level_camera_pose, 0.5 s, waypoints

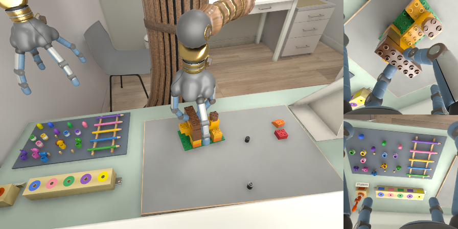R -438 326 566, 0 100 0, 83 0 -56, 195, tips 0 -110 179, 109 0 179, 0 109 179, -109 0 179. L 35 451 441, -1 100 0, 97 0 25, 25, tips 0 20 177, 127 0 172, -1 -25 178, -116 0 177. Base. Camera 595, -6 71 70, 100 9 0
R391581392500600500583500444195t500500500i500500500m500500500r500500500 L509613360499600500597500525025t500500500i500500500m500500500r500500500 B500500500

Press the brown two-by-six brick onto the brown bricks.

L509615360499600500597501526009t500477486i503500498m501537475
